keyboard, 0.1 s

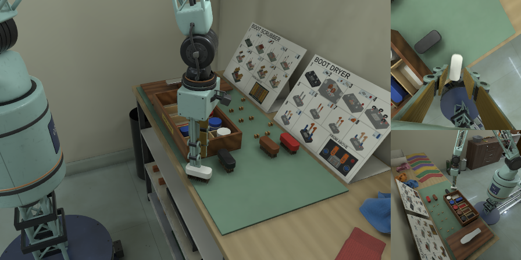R 12 617 774, 0 100 1, -36 0 -93, 42. Base. Camera 1525, 0 56 83, 100 0 0

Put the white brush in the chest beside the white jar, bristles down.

> d1 f10 z12
